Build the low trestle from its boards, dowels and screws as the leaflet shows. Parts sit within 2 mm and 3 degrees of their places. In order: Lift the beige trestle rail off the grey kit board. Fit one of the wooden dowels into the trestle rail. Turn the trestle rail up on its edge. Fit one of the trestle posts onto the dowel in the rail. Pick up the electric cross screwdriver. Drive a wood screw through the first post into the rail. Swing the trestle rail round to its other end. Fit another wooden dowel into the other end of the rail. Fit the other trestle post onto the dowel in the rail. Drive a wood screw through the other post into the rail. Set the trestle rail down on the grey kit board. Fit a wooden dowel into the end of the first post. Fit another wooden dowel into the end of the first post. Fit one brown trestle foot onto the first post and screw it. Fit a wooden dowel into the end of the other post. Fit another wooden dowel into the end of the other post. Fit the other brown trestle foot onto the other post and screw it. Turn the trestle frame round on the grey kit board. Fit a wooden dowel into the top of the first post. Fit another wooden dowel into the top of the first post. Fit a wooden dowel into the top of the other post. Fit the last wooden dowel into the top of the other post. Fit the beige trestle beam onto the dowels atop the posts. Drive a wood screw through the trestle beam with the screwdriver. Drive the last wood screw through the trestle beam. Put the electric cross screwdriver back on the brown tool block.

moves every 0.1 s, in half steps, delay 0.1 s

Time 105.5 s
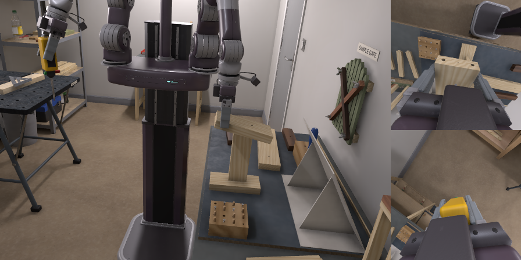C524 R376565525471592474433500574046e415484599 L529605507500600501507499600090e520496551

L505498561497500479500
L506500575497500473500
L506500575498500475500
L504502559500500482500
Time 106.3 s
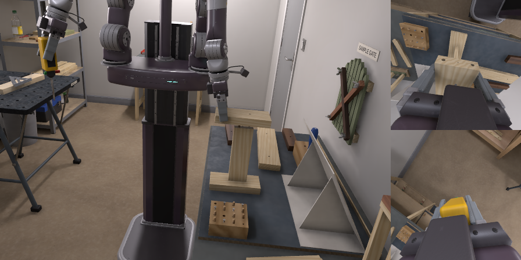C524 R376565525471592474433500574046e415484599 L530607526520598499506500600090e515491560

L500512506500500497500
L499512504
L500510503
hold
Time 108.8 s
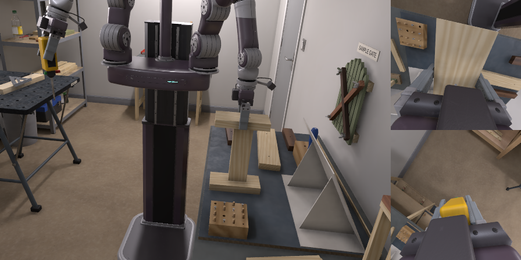C524 R376565525471592474433500574046e415484599 L546613525501600500506500600094e531495555

L500498503500502500460
L500500503500502500490
L499500502500500500490
L499504502500500500490
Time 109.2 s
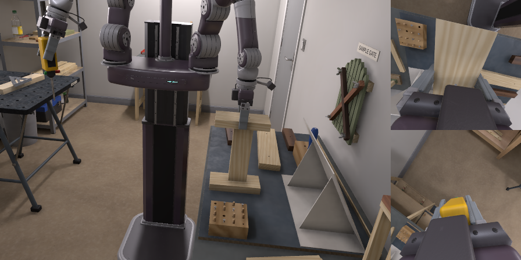C524 R376565525471592474433500574046e415484599 L546613525501600500507500600089e531496555

L499510502
L499514502
L500518503
L500520503
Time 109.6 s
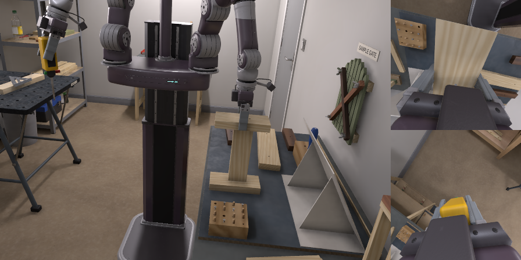C524 R376565525471592474433500574046e415484599 L546614525501600500507500600089e532496554

L499524502
L499526502500500500500
L500528503
hold
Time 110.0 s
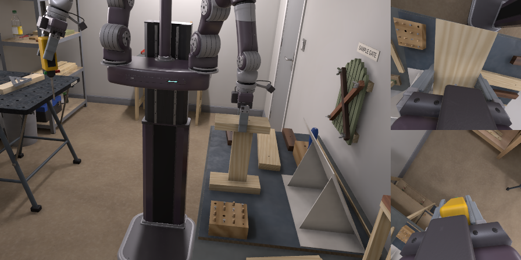C524 R375565526471592474433500574046e415484599 L546616525501600500507500600090e532497553

L499526502
hold
hold
hold
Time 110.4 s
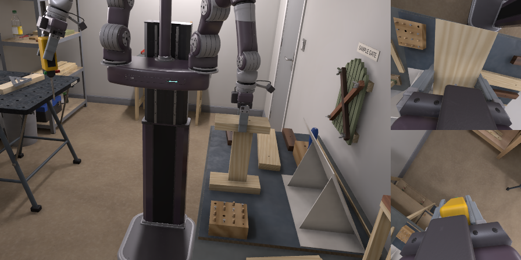C524 R375565526471592474433500574046e415484599 L546616525501600500507500600090e532497553

L499512502
L499502502500500500510
L499498502
hold
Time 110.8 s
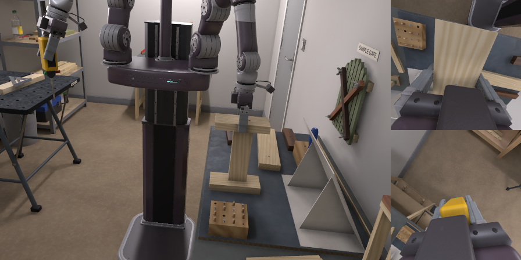C524 R376565525471592474433500574046e415484599 L546616525501600500507500600094e532497553

L500496503
hold
hold
hold
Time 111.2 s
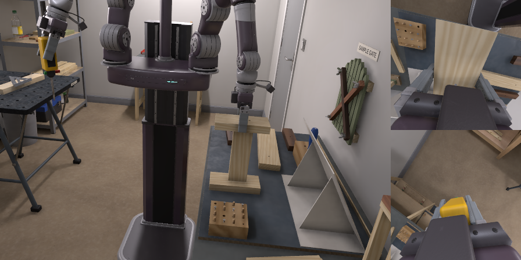C524 R376565525471592474433500574046e415484599 L546616525501600500507500600094e532497553

hold
hold
R496522486500494500500 L500478503
R491550468500486500500 L500454503500498500500
R484576454500482500500 L499436502500496500500
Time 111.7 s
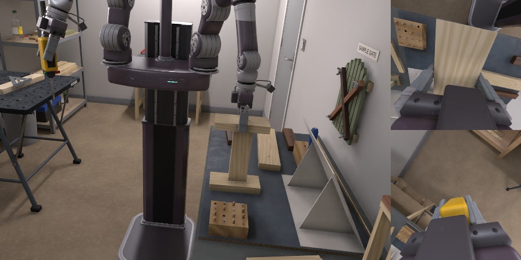C524 R376566524471592474432500573046e414485598 L546614525501600500507500600094e532496554

R481588446500480500500 L497432500502494501500
R482596442500478500500 L497436500500482500500
R485598441500478500500 L500446503500474500500
R485600444500478500500 L500466503500480500500
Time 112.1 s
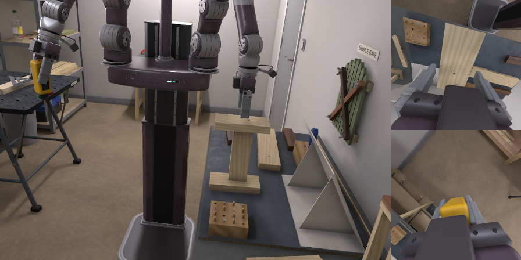C524 R372584512475592471422499563046e407490581 L546601525501600500500500600094e527489563

R487600446497480500500
R488598450497482500500
R489596458497484500500e461556417 Le501504498
R491586468498488499500
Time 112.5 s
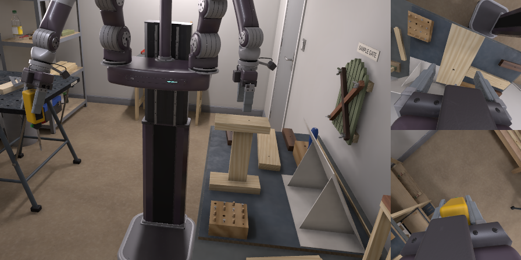C524 R369606500480592468414499551046e399503563 L546597525501600500491500600094e526487566

R493572481498492499500
R498540493
R502512501
hold
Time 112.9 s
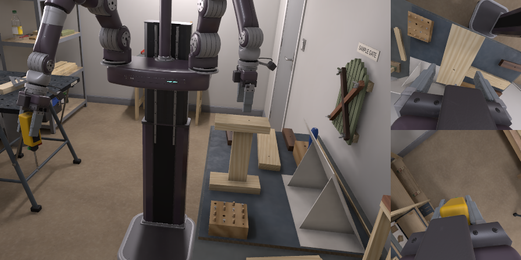C524 R367622494483592466411500546046e394512552 L546597525501600500491500600094e526487566

hold
hold
hold
R502496501
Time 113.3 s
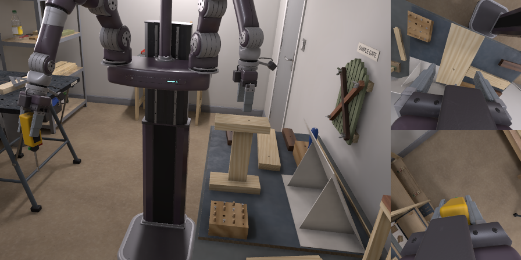C524 R368622495483592466411500546046e394512552 L546597525501600500491500600094e526487566

L502500501
L502500501
R502496501
hold
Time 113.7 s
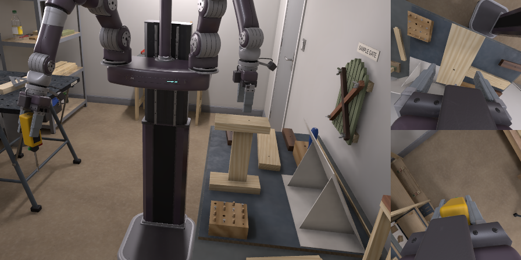C524 R368622494483592466411500546046e394512552 L546597525501600500491500600094e526488566

hold
B500499503
B500496512
B501492524
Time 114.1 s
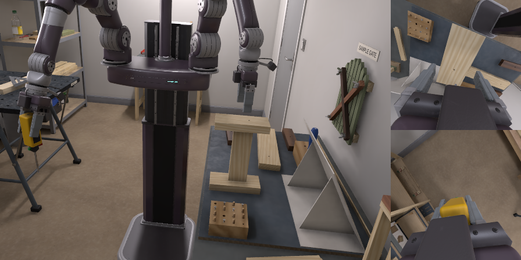C524 R368622494483592466411500546046e394512552 L546597525501600500491500600094e526488566

B502488537
B502485549
B503482560
B503479568
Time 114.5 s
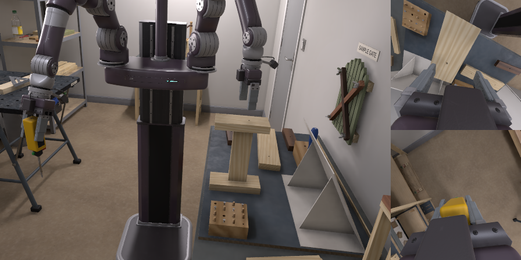C524 R376621484486592464407500536046e396512545 L550597534501600500481500598094e526488572

B504477573
B504476577
B504475578
B504476577
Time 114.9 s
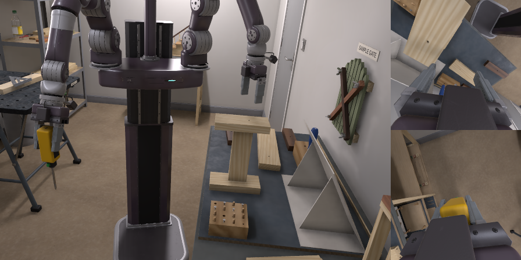C524 R396621468494592462401500516046e403512531 L556597552501600500461500592094e525488584

B504477574
B503479568
B502481560
B502485550
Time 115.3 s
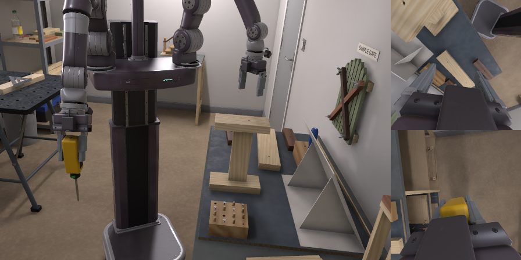C524 R420622455502592462400500495046e413513518 L558597572501600501442500581094e520488597

B502488539
B501492527
B500496514
B501499508
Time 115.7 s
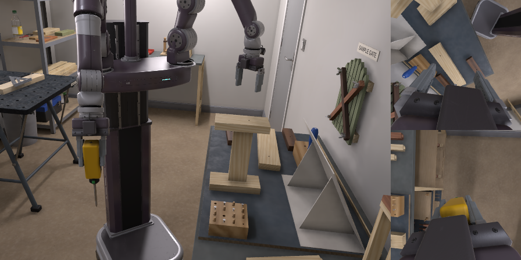C524 R434622450507592462402500483046e420512513 L557597583501600501432500574094e517488603

B503500513
B505499526
B508499540
B510499552
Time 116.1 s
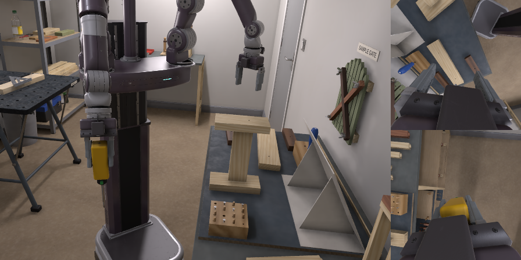C524 R441621450509592462402500478046e425512511 L558597588501600501429500571094e517488606

B512499562
B513499569
L499498504 B514499575
B515499578
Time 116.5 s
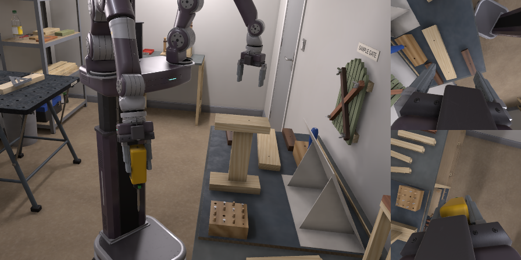C524 R471622448515592465408500462046e444513506 L562597604501600501418500557094e518488615

B515498579
B515499577
B514499573
B512499566
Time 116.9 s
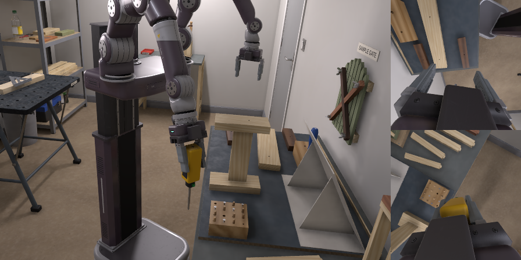C524 R509622454523592469419500442046e470512504 L563597627501600501407500537094e517488628

B510499558
B509499548
B507499536
B504499523
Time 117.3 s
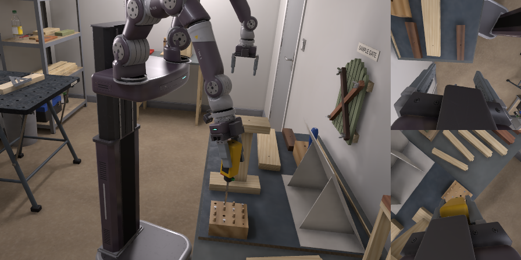C524 R537622465528592473430500428046e489512507 L559597645500600501402500521094e515488637

hold
R496496502
hold
hold
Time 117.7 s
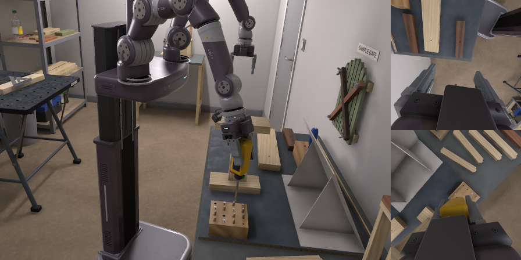C524 R543622468529592474433500426046e493512508 L558597648500600501401500516094e514488639

hold
hold
hold
hold
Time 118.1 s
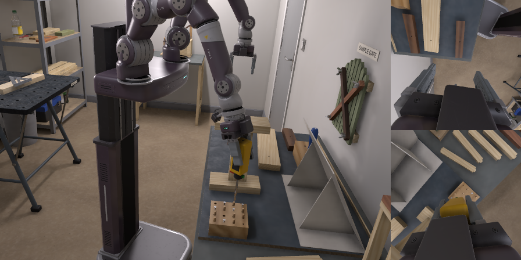C524 R543622468529592474433500426046e493512508 L558597648500600501401500517094e514488639

hold
hold
hold
R497496503
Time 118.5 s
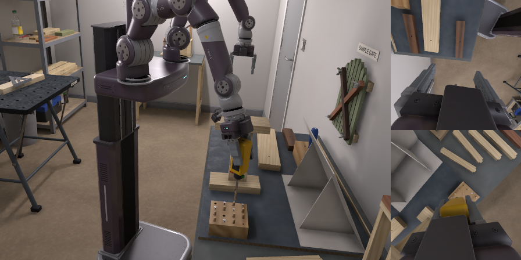C524 R543622468529592474433500426046e493512508 L558597648500600501401500517094e514488639

hold
R496496502
hold
hold
hold
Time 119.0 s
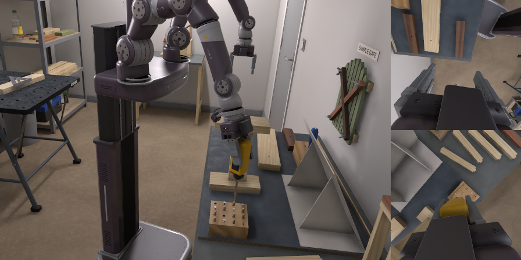C524 R543622468529592474433500426046e493512508 L558597648500600501401500517094e514488639

R497512497
R497528492
R497526495
R497516497
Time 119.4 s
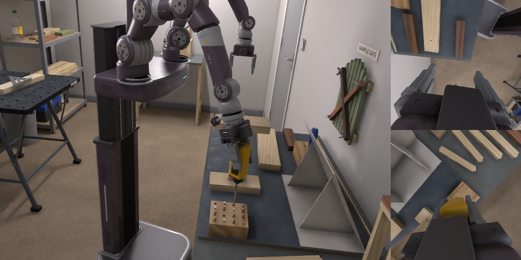C524 R543626467529592474433500426046e494515507 L558597648500600501401500517094e514488639

R497510500
R496510502
R497504503
hold
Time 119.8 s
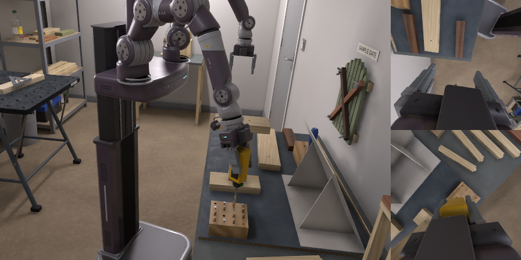C524 R542628467529592474433500426046e495517506 L558597648500600501401500517094e514488639

hold
hold
hold
R496502502
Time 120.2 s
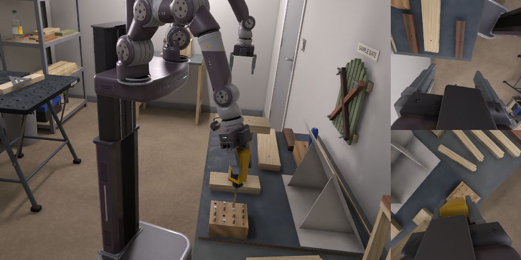C524 R542629467529592474433500426046e495518506 L558597648500600501401500517094e514488639

R496504502
hold
hold
hold
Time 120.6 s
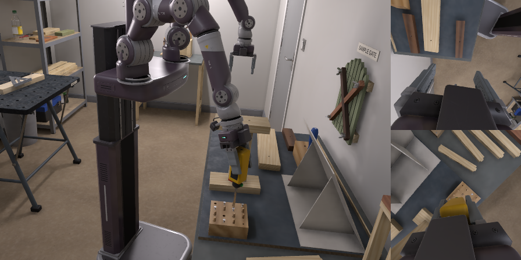C524 R542629467529592474433500426046e495518506 L558597649500600501401500517094e514488639

hold
hold
hold
R497504500
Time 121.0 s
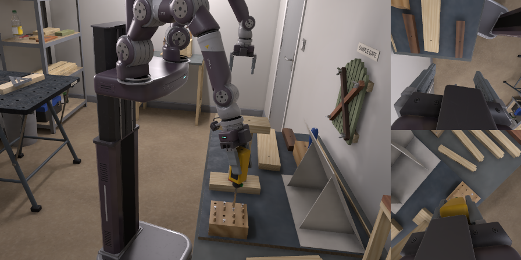C524 R542629467529592474433500426046e495518506 L558597648500600501401500517094e514488639

hold
hold
R497492500
R497480500
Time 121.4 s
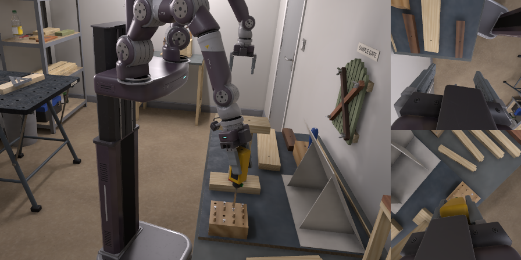C524 R542629467529592474433500426046e495518506 L558597648500600501401500517094e514488639

R499458502
R497442503
R498430506
R501418508500498500500
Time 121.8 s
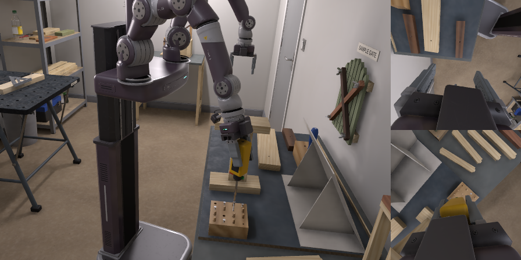C524 R542620467529592474433500426046e493512508 L558597648500600501401500517094e514488639

R504400520500494500500
R509384535500490500500
R513378552499486502500
R515378561499484502500
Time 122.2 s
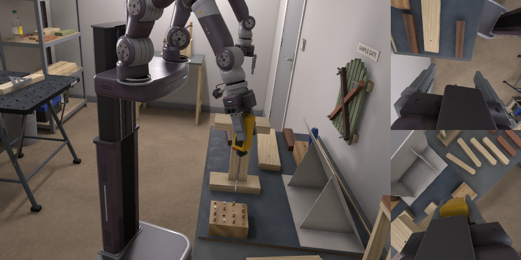C524 R544599472530592476437500422046e486500515 L558597648500600501401500517094e514488639

R517382568498482499500
R517386574500480500500
R519390581500478500500
R522392584500478500500
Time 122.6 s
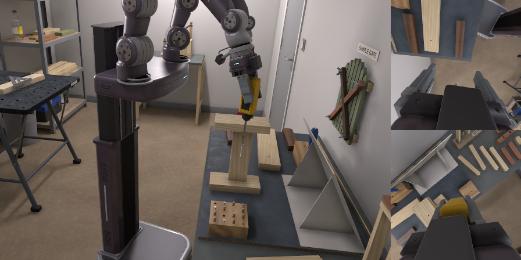C524 R547575487532592479448499415046e477489527 L558597648500600501401500517094e514488639

R522398586500476500500
R523402592501472498500
R525414599503470500500
R525434602503470500500
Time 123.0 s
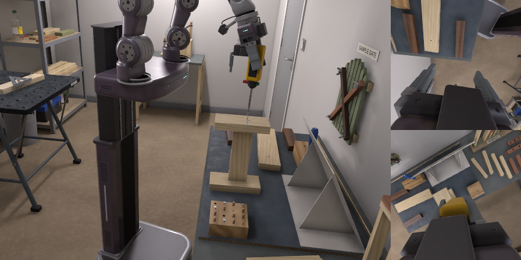C524 R552555506536592485464498407046e469483536 L558597648500600501401500517094e514488639

R521478579503476497500
R513518552503484497500
R504528525501490498500
R499518513
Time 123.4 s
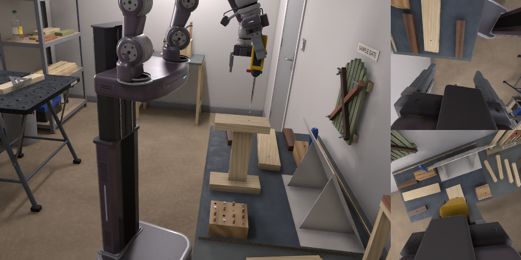C524 R556553521538592491478500402046e468482539 L558597649500600501401500517094e514488639

hold
R496498502
R496496502
hold
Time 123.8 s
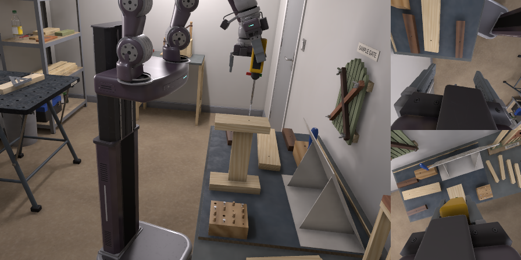C524 R556555521538592492479500402046e469483540 L558597648500600501401500517094e514488639

hold
hold
hold
hold
R496496499
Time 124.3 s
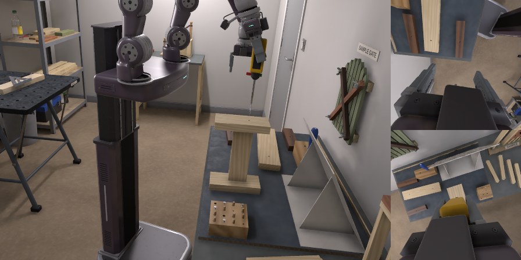C524 R556555522538592492479500402046e469483540 L558597648500600501401500517094e514488639

hold
R496496499
hold
hold
R498512506
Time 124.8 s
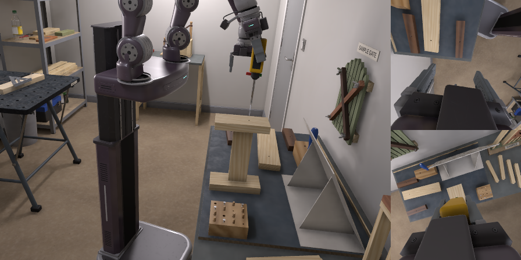C524 R556555521538592492479500402046e469483540 L558597648500600501401500517094e514488639

R498524511
R499524510
R497514503
R497510500
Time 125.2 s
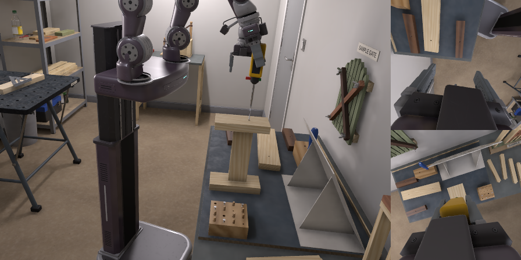C524 R557559523538592492479500402046e470483540 L558597648500600501401500517094e514488639

R496510499
hold
hold
hold
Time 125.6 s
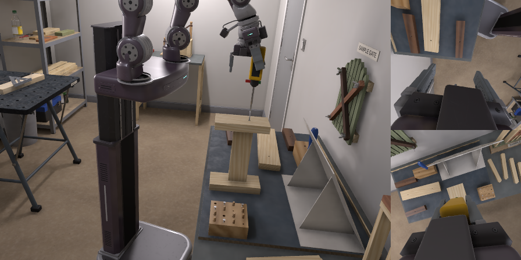C524 R557561523538592492479500402046e471484540 L558597648500600501401500517094e514488639

R496508502
R496518502
R496524499
R496522499
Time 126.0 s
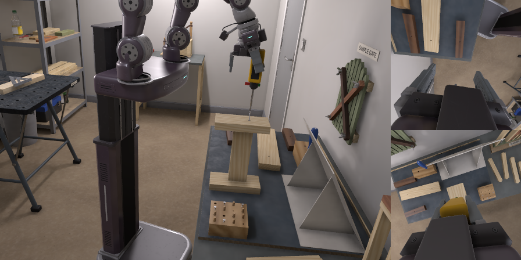C524 R556564523538592492479500402046e471484540 L558597648500600501401500517094e514488639

R496516499
R496512499
R494510500
R494514500
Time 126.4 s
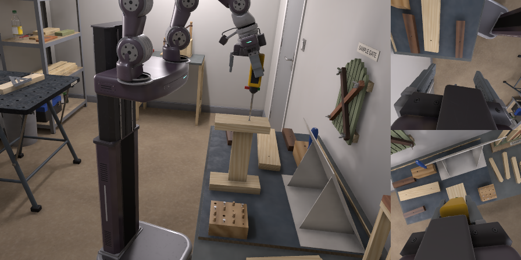C524 R557567523539592492479500402046e472485539 L558597649500600501401500517094e514488639

R497518500500500503500
R497522497
R497524497
hold
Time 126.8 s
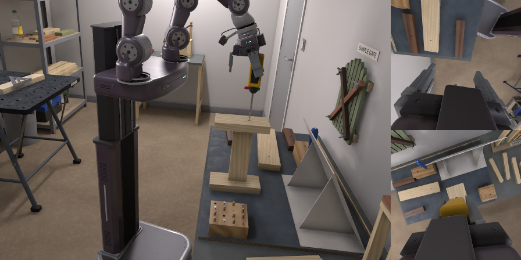C524 R556567523539592492480500402046e473485539 L558597649500600501401500517094e514488639

R497524497
hold
R497524497
hold
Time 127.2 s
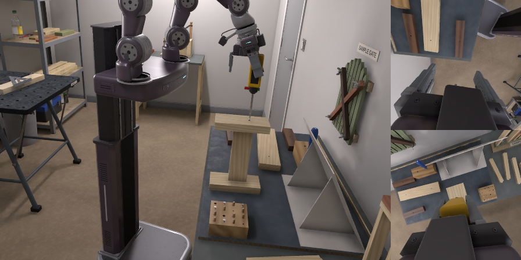C524 R556568523539592492480500402046e473485539 L558597649501600501401500517094e514488639

R495524496
hold
hold
R497522497
